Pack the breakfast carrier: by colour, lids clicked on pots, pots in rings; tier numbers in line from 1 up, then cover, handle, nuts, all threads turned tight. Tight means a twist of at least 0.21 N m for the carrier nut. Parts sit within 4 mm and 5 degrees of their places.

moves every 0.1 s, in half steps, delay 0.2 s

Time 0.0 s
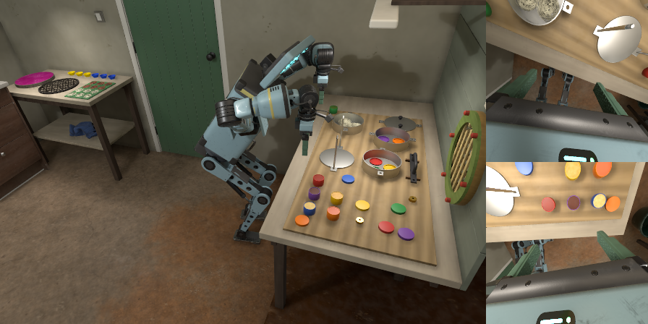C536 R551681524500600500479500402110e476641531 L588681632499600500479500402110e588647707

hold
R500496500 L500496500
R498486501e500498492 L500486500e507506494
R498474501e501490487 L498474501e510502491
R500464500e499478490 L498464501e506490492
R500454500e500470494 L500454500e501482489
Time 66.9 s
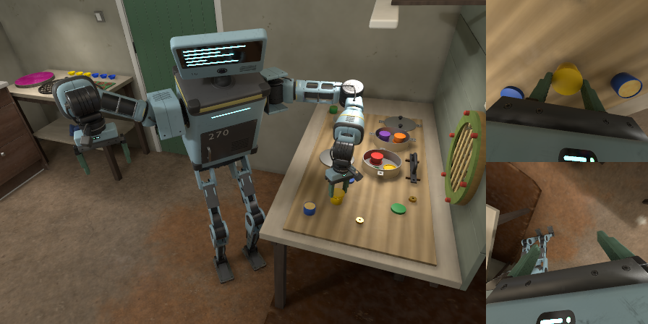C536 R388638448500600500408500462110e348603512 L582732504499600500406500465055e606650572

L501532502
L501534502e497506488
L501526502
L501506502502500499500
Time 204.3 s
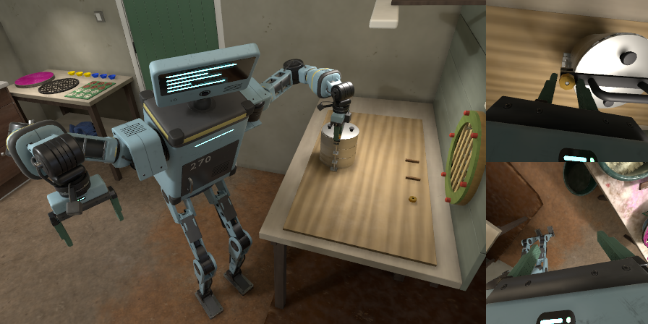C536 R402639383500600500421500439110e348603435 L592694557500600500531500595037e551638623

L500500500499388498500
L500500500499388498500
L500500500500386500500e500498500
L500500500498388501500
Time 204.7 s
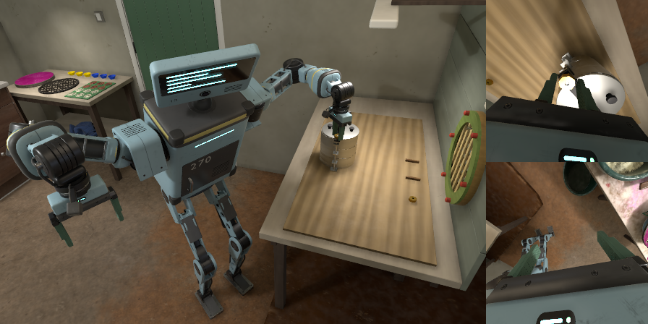C536 R402638383500600500421500439110e348603435 L592694557501600500449500586037e551637623

L500500500498388501500
L500500500500396500485e500498500
L499500498500434500500
hold
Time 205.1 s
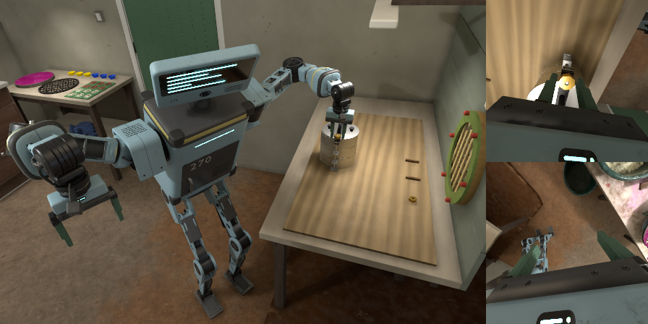C536 R402638383500600500421500439110e348604435 L592694557500600500402500521033e551636623

L500500500
L500500500500508500500
L500500500500548500492
L500500500500590500500
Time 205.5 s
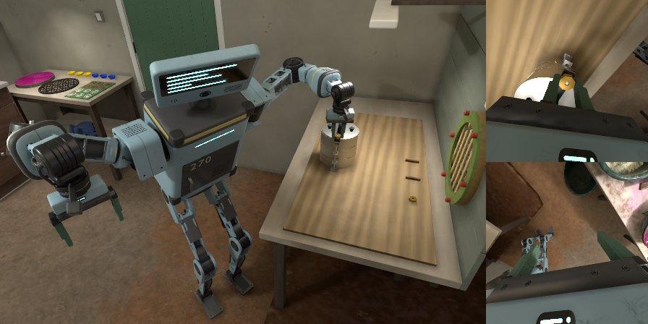C536 R402638383500600500421500439110e348604435 L592694557500600500401500513027e551636623

L500500500500608500500e501506502
L500500500502610499500
L500500500502612499500
L500500500502614499500
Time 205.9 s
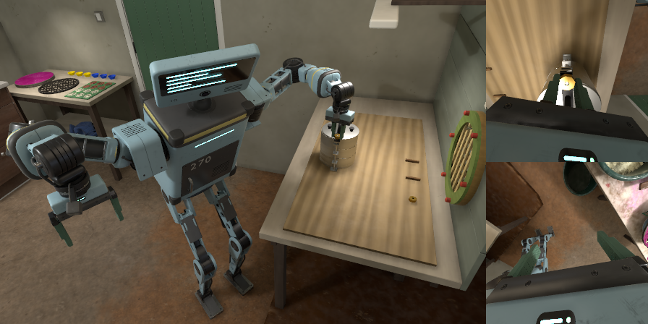C536 R402638383500600500421500439110e348603435 L592694557500600500436501577027e551637623

L500500500502614499500e502508499
L500500500502612499500
L502500499502612499500
L502500499502612499500e502506499
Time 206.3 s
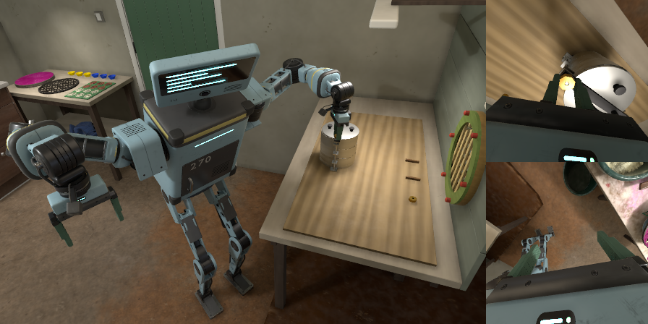C536 R402638383500600500421500439110e348603435 L592694557500600499515501599027e551638623

L502500499502612499500
L502500499502612499500
L499500498502612499500
L499500498502614499500e502508499
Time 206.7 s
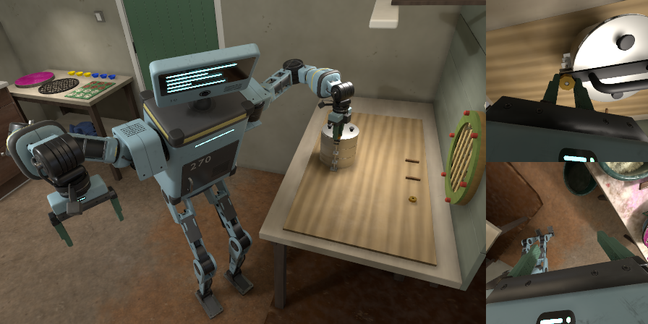C536 R402638383500600500421500439110e348603435 L592694557500600499584500555027e551638623

L499500498502614499500
L499500498500612500500
L499500498500612500500
L499500498500612500500e502506499
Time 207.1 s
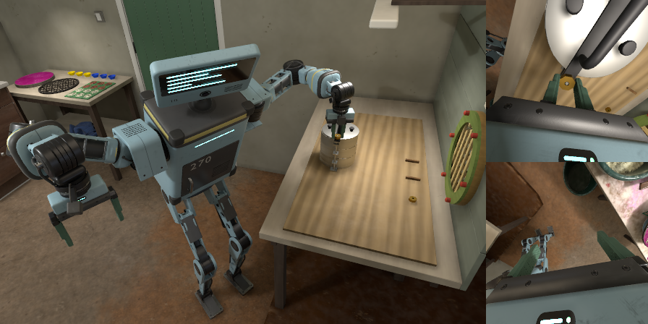C536 R402638383500600500421500439110e348604435 L592694557501600500596499473027e551639623

L499500498501612502500
L499500498502612501500
L499500498502612499500e502508499
L498500499502614499500
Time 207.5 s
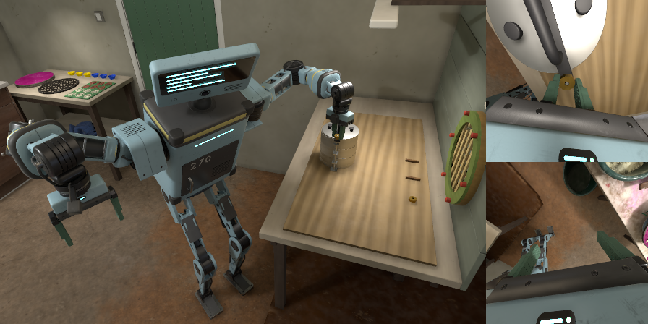C536 R402638383500600500421500439110e348603435 L592694557501600499544499410027e551639623

L498500499502614501500
L498500501502612501500
L498500501502612501500e502506499
L498500501502604501500
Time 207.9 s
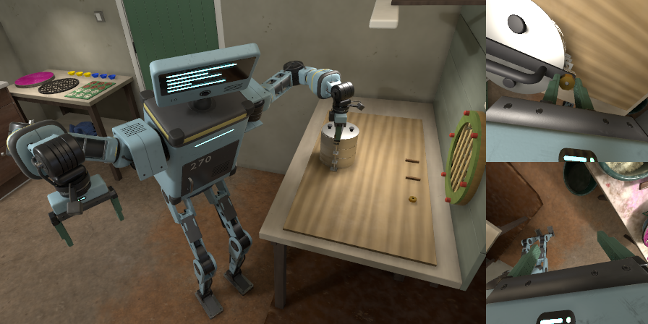C536 R402638383500600500421500439110e348603435 L592694557501600499461499408027e551640623

L498500501502566499500
hold
hold
hold
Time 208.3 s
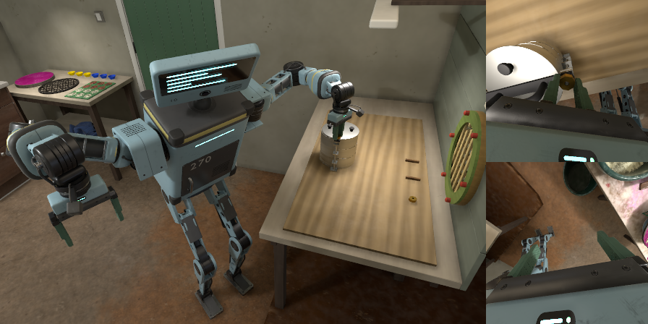C536 R402638383500600500421500439110e348603435 L592694557500600499422500438027e551641623

L500500500500500500510
hold
hold
hold
L500500500500474500500
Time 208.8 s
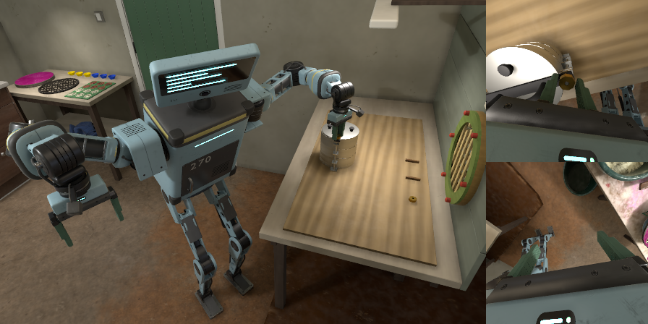C536 R402638383500600500421500439110e348603435 L592694557500600499422500438037e551641623

L500500500500430500500
L500500500500398500500e500500500
L500500500500388500500
L500500500500388500500
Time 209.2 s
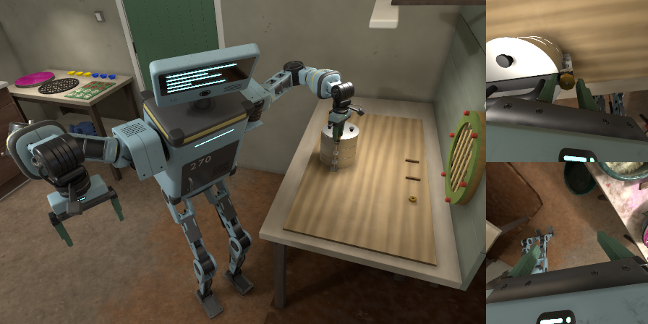C536 R402638383500600500421500439110e348603435 L592694557500600500447500415037e551640623

L500500500500388500500e499498502
L500500500499388498500
L500500500499388498500
L500500500498388501500e500502500
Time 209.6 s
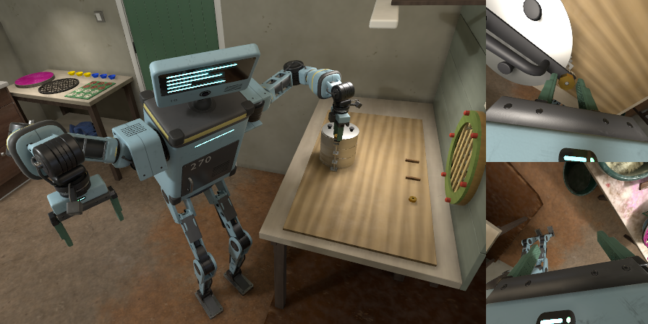C536 R402638383500600500421500439110e348603435 L592694557500600500529500404037e551640623

L500500500498388501500
L500500500499388498500
L500500500499388498500
L500500500498388501500e498496501
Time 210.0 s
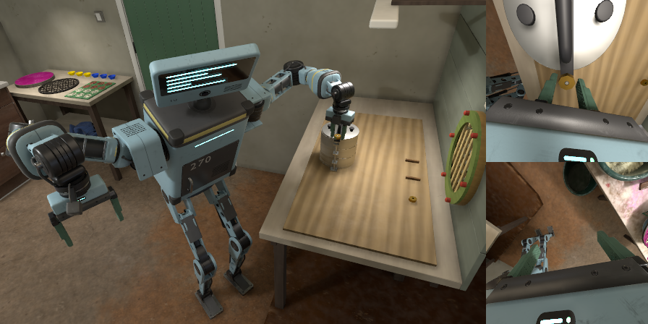C536 R402638383500600500421500439110e348603435 L592694557500600500591500458037e551639623

L500500500498388501500
L500500500500388500500e500500500
L500500500500388500500
L500500500499388498500
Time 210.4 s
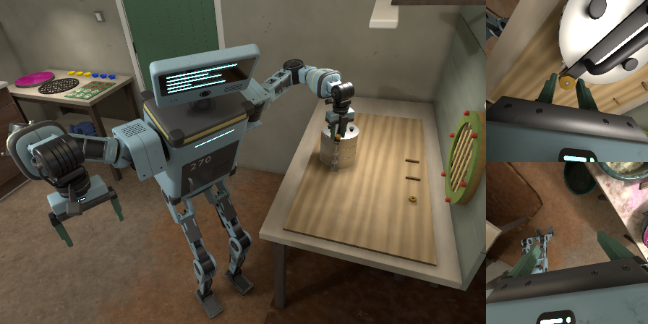C536 R402639383500600500421500439110e348604435 L592694557500600500592500540037e551638623

L500500500499388498500e500498500
L500500500500388500500
L500500500498388501500
L500500500500386500500e500498500
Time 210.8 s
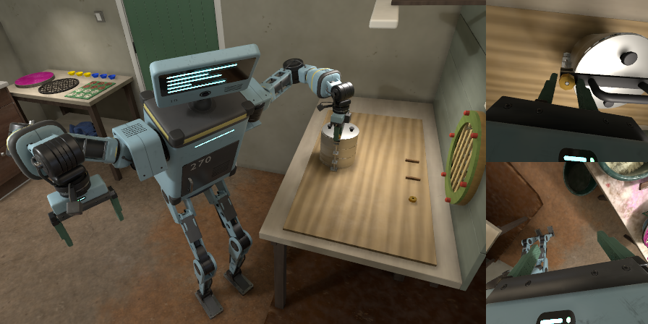C536 R402638383500600500421500439110e348603435 L592694557501600500531500595037e551638623

L500500500500386500500
L500500500499388498500
L500500500499388498500e498496501
L500500500498388501500
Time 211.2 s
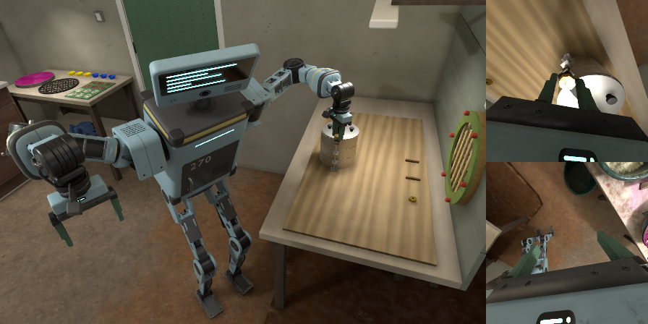C536 R402639383500600500421500439110e348603435 L592694557500600500449500586037e551636623

L500500500498388501500e500500500
L500500500500414500485
L500500500500458500500
L500500500
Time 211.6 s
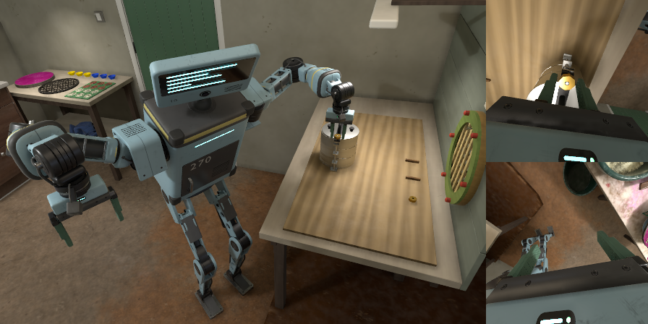C536 R402638383500600500421500439110e348603435 L592694557500600500402501521037e551636623

hold
L500500500500526500500
L500500500500570500492
L500500500500602500500e502508499
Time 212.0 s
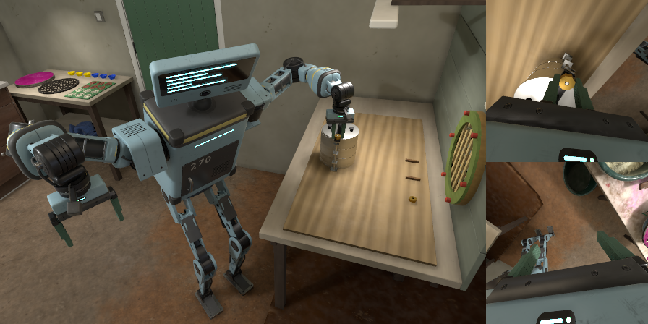C536 R402638383500600500421500439110e348603435 L592694557500600500401500513027e551636623

L500500500502612499500
L500500500502612499500
L500500500502612501500
L500500500502612501500e502508499
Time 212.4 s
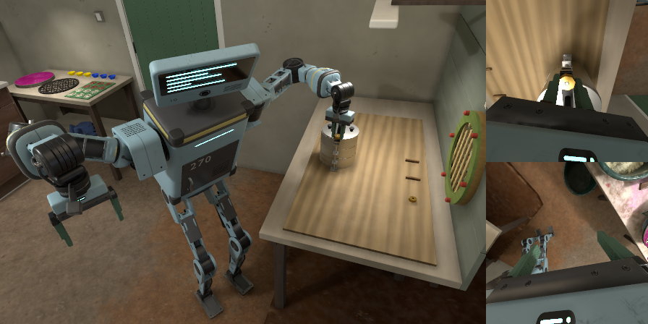C536 R402638383500600500421500439110e348603435 L592694557501600499436501577027e551637623

L500500500502612499500
L500500500502612499500
L500500500502612499500
L500500500502612499500e504510499
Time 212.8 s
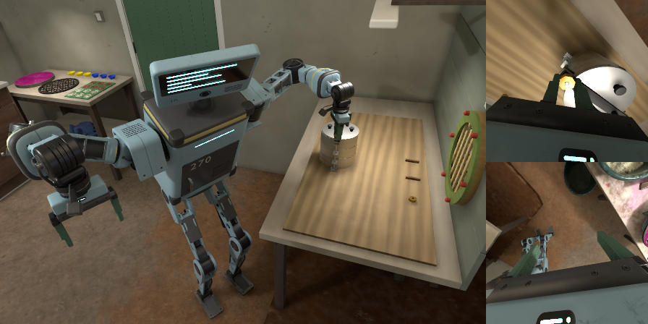C536 R402639383500600500421500439110e348604435 L592694557500600499515501599027e551637623

L500500500502614499500
L500500500502614499500
L500500500502612499500
L500500500502612499500e502508499
